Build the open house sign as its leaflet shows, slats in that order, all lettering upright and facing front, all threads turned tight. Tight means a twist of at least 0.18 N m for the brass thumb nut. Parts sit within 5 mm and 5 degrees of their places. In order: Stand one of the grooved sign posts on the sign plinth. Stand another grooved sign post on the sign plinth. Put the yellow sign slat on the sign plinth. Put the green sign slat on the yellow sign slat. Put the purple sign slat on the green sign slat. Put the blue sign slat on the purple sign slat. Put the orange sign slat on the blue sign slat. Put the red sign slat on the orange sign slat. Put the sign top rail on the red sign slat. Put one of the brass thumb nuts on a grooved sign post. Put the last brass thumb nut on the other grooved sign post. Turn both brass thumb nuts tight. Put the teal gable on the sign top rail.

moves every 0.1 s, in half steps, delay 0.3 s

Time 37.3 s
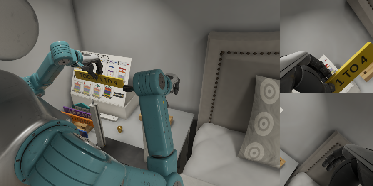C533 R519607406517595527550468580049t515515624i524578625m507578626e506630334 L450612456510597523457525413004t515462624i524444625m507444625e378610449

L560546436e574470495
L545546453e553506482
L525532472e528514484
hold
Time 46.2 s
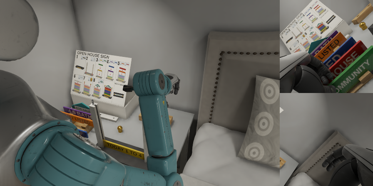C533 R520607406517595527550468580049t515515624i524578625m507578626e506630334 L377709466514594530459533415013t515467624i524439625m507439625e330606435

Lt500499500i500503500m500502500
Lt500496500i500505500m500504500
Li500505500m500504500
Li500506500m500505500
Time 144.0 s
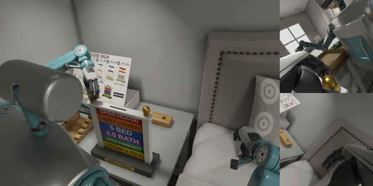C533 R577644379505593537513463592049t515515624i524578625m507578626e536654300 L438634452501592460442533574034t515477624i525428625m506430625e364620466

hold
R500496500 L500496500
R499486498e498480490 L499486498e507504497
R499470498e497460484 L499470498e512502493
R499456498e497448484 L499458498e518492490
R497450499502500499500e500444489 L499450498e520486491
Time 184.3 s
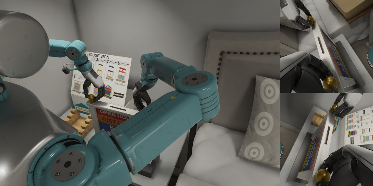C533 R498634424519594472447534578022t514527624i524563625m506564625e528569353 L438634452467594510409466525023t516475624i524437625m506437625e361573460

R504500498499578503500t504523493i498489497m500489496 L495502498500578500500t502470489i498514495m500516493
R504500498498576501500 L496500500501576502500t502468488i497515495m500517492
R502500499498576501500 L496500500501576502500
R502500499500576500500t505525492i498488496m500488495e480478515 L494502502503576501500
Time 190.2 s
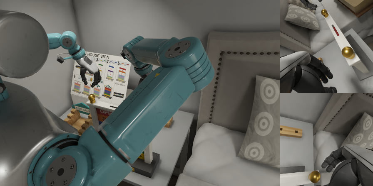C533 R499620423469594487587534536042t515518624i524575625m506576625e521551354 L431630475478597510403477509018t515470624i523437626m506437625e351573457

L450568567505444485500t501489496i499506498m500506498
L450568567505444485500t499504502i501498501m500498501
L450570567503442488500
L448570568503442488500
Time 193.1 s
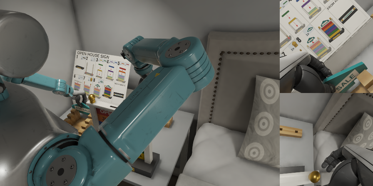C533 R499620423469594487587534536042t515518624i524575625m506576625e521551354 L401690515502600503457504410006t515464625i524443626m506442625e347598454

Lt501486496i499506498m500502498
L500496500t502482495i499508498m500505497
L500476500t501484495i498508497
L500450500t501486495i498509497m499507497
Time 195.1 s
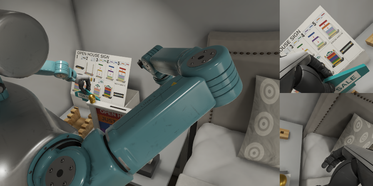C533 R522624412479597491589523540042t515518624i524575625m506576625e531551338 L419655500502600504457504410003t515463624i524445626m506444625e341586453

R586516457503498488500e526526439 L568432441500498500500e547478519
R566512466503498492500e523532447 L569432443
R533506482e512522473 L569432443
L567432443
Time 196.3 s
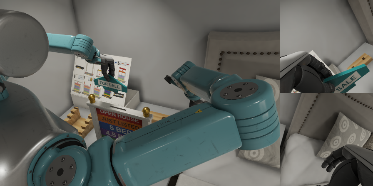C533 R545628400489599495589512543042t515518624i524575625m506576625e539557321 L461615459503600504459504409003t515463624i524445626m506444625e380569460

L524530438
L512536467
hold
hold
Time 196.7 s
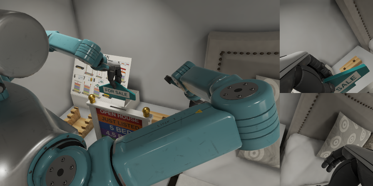C533 R545628400489599495589512543042t515518624i524575625m506576625e539557321 L468615443504600504462505408003t515463624i524445626m506444625e393567457

L500500500
hold
hold
hold
L497504497
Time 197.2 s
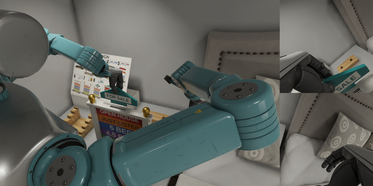C533 R545628400489599495589512543042t515518624i524575625m506576625e539557321 L469619440504600503462505408003t515463624i524445626m506444625e397569457

L494510492503498501500
L493514488
L495516489
L495518493
L497520497
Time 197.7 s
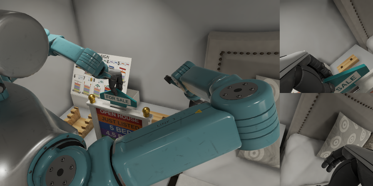C533 R545628400489599495589512543042t515518624i524575625m506576625e539557321 L468620439504600504462505408003t515463624i524445626m506444625e398569457

L500514500
Lt503486495m500507496
hold
hold
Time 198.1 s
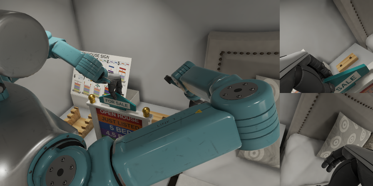C533 R545628400489599495589512543042t515518624i524575625m506576625e539557321 L468625438503600504462505408003t515463624i524445626m506444625e399572457

L500508500
L500516500t502489497i498506498m499505498
Lt501496499i499502499m500502499
L500504500t500501500i500499500m500499500
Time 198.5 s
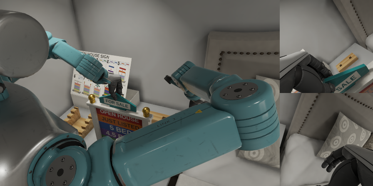C533 R545628400489599495589512543042t515518624i524575625m506576625e539557321 L468625438503600504462505408003t515463624i524445626m507444625e399572457

Lt500501500
Lt500502500i500498500m500498500
Lt500502500i500498500m500497500
Lt500505500i500493500m500494500
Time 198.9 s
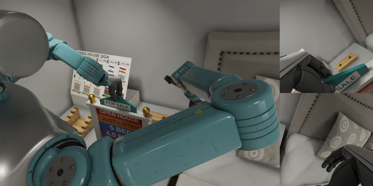C533 R545628400489599495589512543042t515518624i524575625m506576625e539557321 L468627438503600505462505408006t515464625i524444626m507443625e399573457

Lt500506500i500492500m500494500
Lt500504500
Li500497499
hold
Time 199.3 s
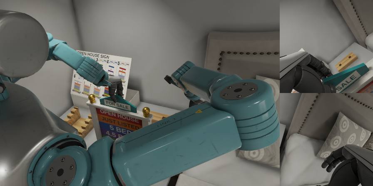C533 R545628400489599495589512543042t515518624i524575625m506576625e539557321 L468627438503600504462505408016t515469625i524438626m507438625e399573457

Lm499500500
hold
hold
L500470500
L500440500e495464498
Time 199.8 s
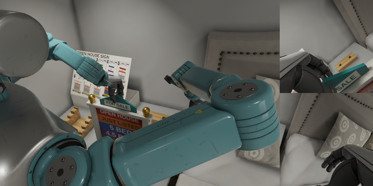C533 R545628400489599495589512543042t515518624i524575625m506576625e539557321 L468627438503600504462505408020t515470625i524435625m506436625e399573457

L501426497e496454495
L500428494e496446491
L502428488e498436486
R499502498 L503436486e500434480
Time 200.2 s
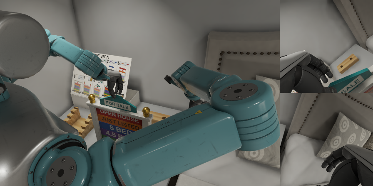C533 R545628400489599495589512543042t515518624i524575625m506576625e539558321 L468619438503600504462505408020t515471625i524435625m506436625e398570456

L502460490e500456485
L501484497
L500498500
hold
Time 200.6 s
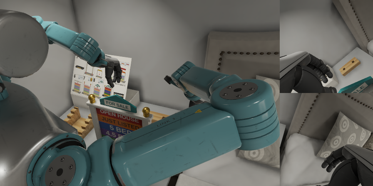C533 R545628400489599495589512543042t515518624i524575625m506576625e539557321 L468604435503600505462505408020t515471625i524435625m506436625e398555453

hold
hold
hold
hold
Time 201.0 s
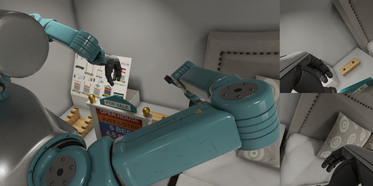C533 R545628400489599495589512543042t515518624i524575625m506576625e539557321 L468604435503600504462505408020t515471625i524435625m506436625e398555453

hold
hold
hold
hold
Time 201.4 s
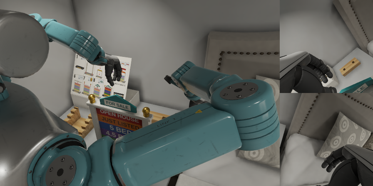C533 R545628400489599495589512543042t515518624i524575625m506576625e539557321 L468604435503600504462505408020t515471625i524435625m506436625e398555453

hold
hold
hold
hold
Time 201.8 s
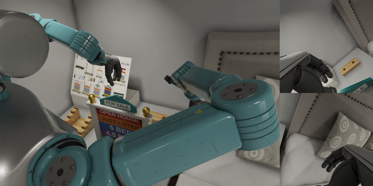C533 R545628400489599495589512543042t515518624i524575625m506576625e539557321 L468604435503600504462505408020t515471625i524435625m506436625e398555453

done
